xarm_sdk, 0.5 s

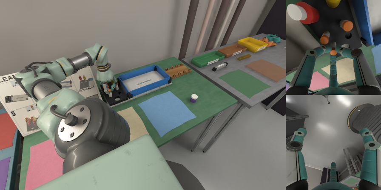R 264 -536 341, 0 0 -100, 0 100 0, 142, tips 0 -82 147, 71 41 147, -71 41 147. L 154 680 80, 1 -2 -100, 100 0 1, 14, tips 0 15 146, 12 -7 146, -14 -8 146. Base. Head 62 45. Camera 62 74 617, 33 62 -71, 88 -47 0
right.set_servo_cartesian([264.4, -536.0, 341.2, -180.0, -0.1, -180.0])
right.set_gripper_position(850)
right.move_thumb(0.0, -81.8, 146.7)
right.move_index(70.7, 40.8, 146.7)
right.move_middle(-70.7, 40.8, 146.7)
left.set_servo_cartesian([154.0, 680.3, 80.1, 179.6, 1.2, 89.8])
left.set_gripper_position(84)
left.move_thumb(0.0, 14.6, 146.0)
left.move_index(12.4, -7.0, 146.4)
left.move_middle(-13.8, -8.2, 146.0)
base.move(0.0, 0.0, 0.0)
head.move(61.9, 44.9)

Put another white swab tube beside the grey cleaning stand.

right.set_servo_cartesian([264.2, -536.0, 341.2, -180.0, -0.1, -180.0])
left.set_servo_cartesian([153.4, 680.3, 79.5, 179.6, 1.3, 89.9])
left.set_gripper_position(128)
left.move_thumb(0.0, 18.6, 146.4)
left.move_index(16.4, -9.5, 146.8)
left.move_middle(-17.8, -10.6, 146.4)
